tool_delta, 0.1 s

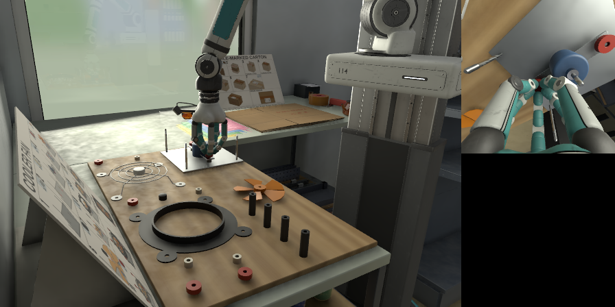R -61 361 1063, 0 100 0, 88 0 48, 11, tips 0 -13 146, 15 -3 147, 8 11 146, -8 11 147, -13 -5 147. Base. Camera 1243, 0 33 94, 100 -1 0

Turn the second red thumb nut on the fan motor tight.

R500499501500500501513t500490501i503496499m503507500r492504500l493497500
